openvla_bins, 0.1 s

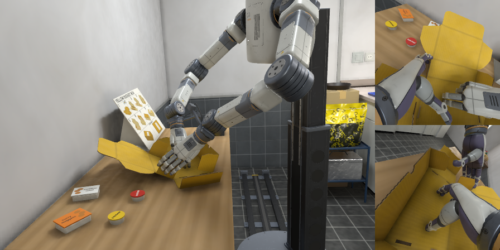R -12 149 1302, 6 97 25, 18 24 -96, 94, tips 15 -8 124, 24 101 125, 6 101 125, -10 41 66, -21 39 60. L -34 120 1179, -21 46 86, 76 -47 44, 96, tips 16 36 107, 26 -134 104, 4 -131 108, -13 -131 105, -31 -125 83. Base. Camera 1275, -7 -97 -24

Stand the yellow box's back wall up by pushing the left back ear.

128 128 128 128 128 128 254 128 128 128 128 128 128 128 128 128 128 128 128 128 128 128 133 126 129 127 129 131 255 128 128 128 128 129 129 128 128 128 128 128 128 128 128 128 128 128 128
